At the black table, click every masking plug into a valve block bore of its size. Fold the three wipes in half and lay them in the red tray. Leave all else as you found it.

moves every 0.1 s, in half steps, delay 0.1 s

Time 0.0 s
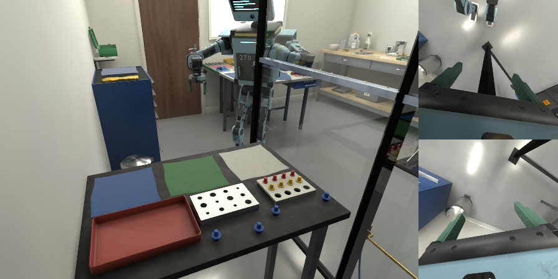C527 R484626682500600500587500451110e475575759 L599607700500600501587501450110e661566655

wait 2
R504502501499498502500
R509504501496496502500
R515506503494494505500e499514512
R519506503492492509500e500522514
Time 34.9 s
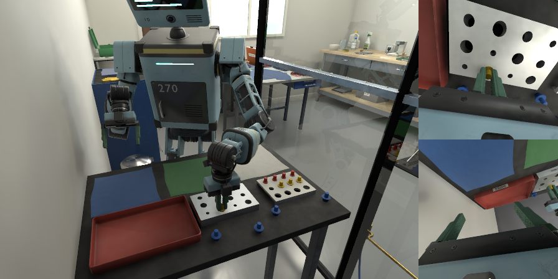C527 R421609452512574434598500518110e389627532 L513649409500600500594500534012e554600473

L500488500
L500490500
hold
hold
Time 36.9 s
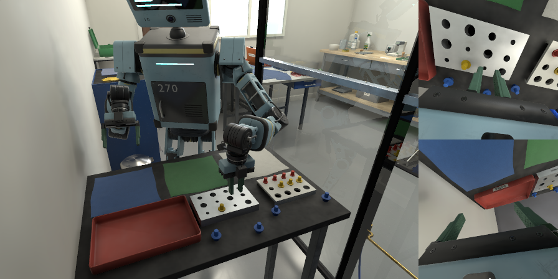C527 R421609452512574434598500518110e389626532 L525639417500600500594500535024e570598479

B510487499
B514480499
B516477499
B513481499
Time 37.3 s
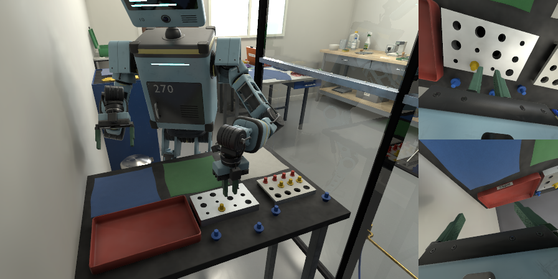C527 R415609449512574434598500518110e384626529 L518639414500600500594500535024e564598476

B507490499
hold
hold
hold
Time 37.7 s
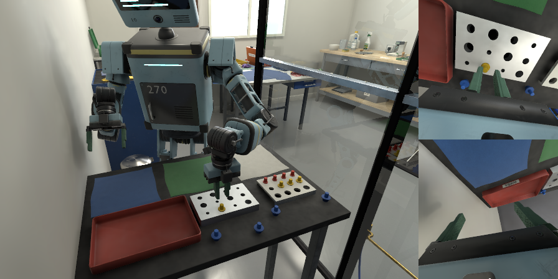C527 R410609447512574434598500518110e378626527 L514639412500600500594500535024e558598473

hold
hold
hold
hold
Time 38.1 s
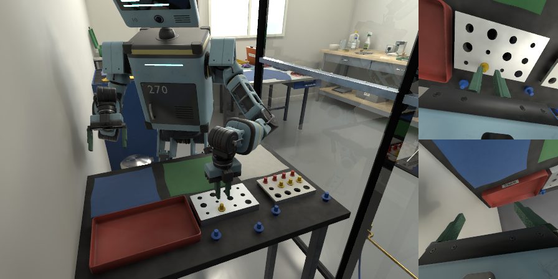C527 R410609447512574434598500518110e378626527 L514639412500600500594500535024e558598473

L516500508
L532500517
L546502524
L554502527
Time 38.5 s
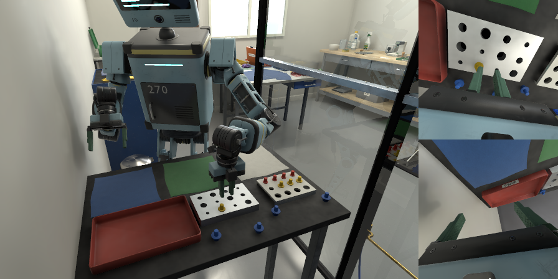C527 R410609447512574434598500518110e378626527 L518639414500600500594500535024e561598475

L562502533
L567502533
L572504537
L575504539
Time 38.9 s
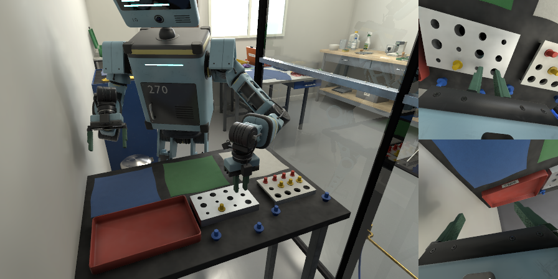C527 R410609447512574434598500518110e378626527 L532639421500600500594500535024e572597484

L577502540
L577502540
L578504538
L578504538
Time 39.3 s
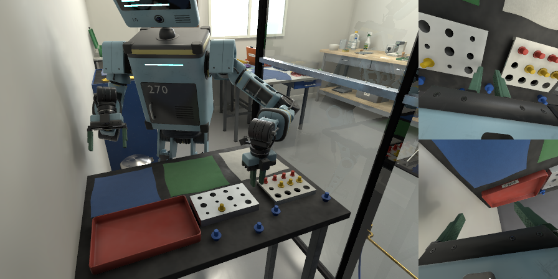C527 R410609447512574434598500518110e378626527 L548640430500600500594500535024e585591495

L573502538
L569504534e547436544
L562508530e539436536
L555512525500500500500e529444529
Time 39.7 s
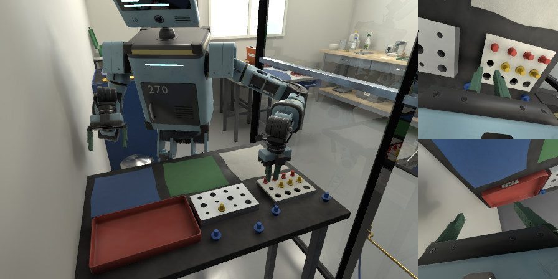C527 R410609447512574434598500518110e378627527 L564641438500600500594500535024e596580506

L547514520
L539518514
L522512507
hold
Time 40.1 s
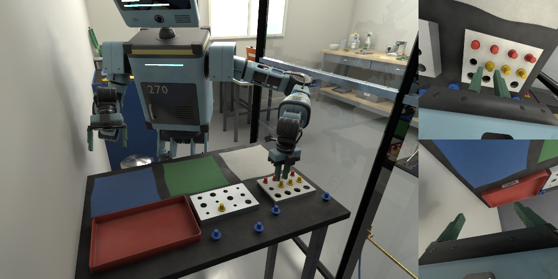C527 R410609447512574434598500518110e378626527 L573644442500600500594500535024e601570511

hold
hold
L500500500
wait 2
L502508501
L501516503500502500500
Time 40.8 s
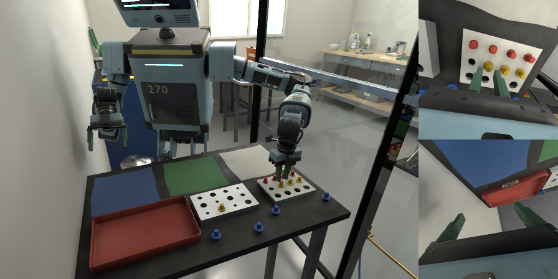C527 R410609447512574434598500518110e378626527 L573644442500600500594500535024e601569511

L501524503
L499526502
L500524500
L500520500
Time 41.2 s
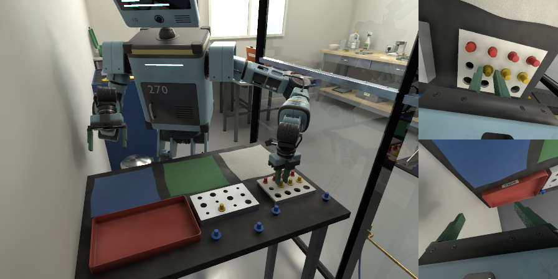C527 R410609447512574434598500518110e378626527 L573649443500600500594500534024e600572512

L500512500
hold
hold
L500500500500500500494
hold
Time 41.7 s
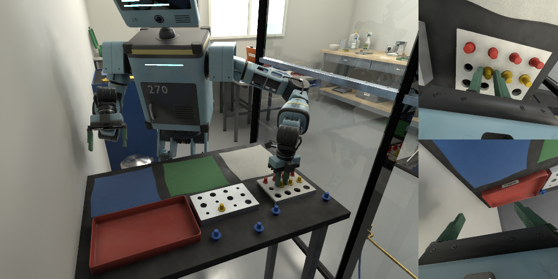C527 R410609447512574434598500518110e378626527 L573651443500600500594500534024e600574512

L500500500500500500494
L500500500500500500494
L500500500500500500494
hold
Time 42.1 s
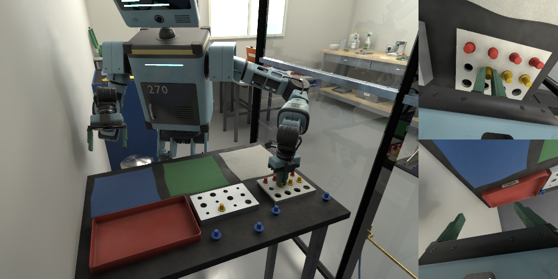C527 R410609447512574434598500518110e378626527 L573652443500600500594500534013e600574512

L500500500500500500496
L500500500500500500496
L500500500500500500504
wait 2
L500478500
L498456499498498499500
L489444495
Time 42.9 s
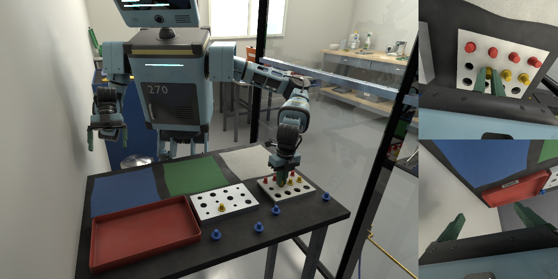C527 R410609447512574434598500518110e378627527 L574648443500600500594500534012e600573512

L474446492
L451462484
L429484473
L413498468
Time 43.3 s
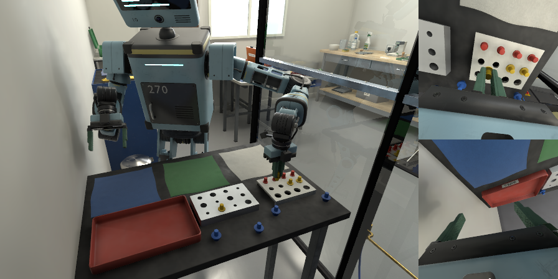C527 R410609447512574434598500518110e378626527 L566639440500600499594500535012e600571510

L412500467
L413500468
L418502468
L422504469
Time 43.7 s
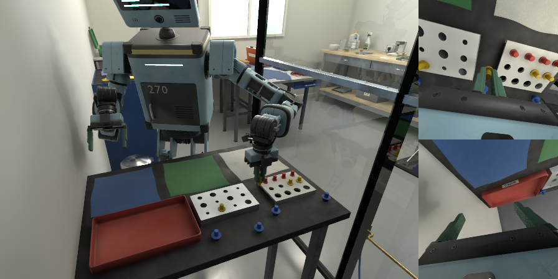C527 R410609447512574434598500518110e378626527 L547639433500600499594500535012e590587499

L430510475
L452524482
L475534490
L489524498
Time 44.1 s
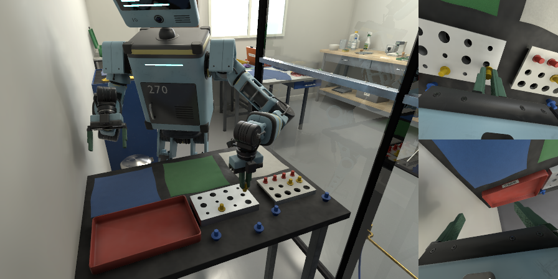C527 R410609447512574434598500518110e378626527 L534642428501600499594500535012e579595490

hold
hold
hold
hold
L500502500502500501500
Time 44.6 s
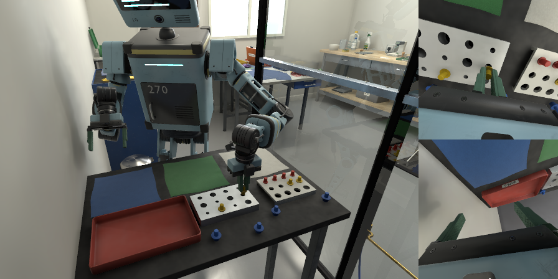C527 R410609447512574434598500518110e378626527 L533644427500600499594500535012e578597490

L499506502
L498510503502500501500
L498512503
L500512500
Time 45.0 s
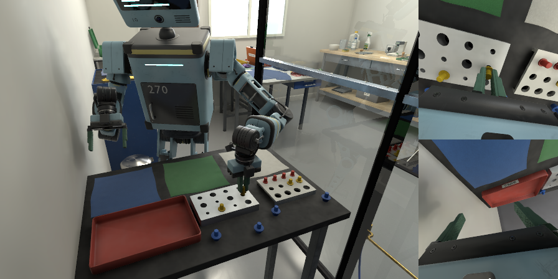C527 R410609447512574434598500518110e378626527 L533646428500600500594500535012e578597491

L500510500
L500508500
L500510500
L500512500
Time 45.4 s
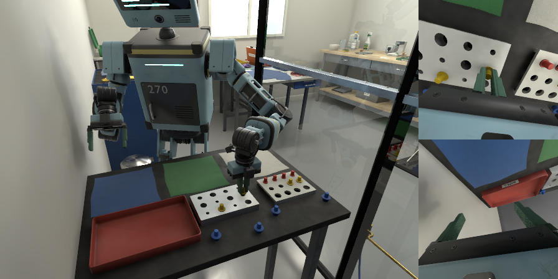C527 R410609447512574434598500518110e378626527 L533647428500600500594500535012e577598491

L500512500
L500512500
L500514500
L500516500
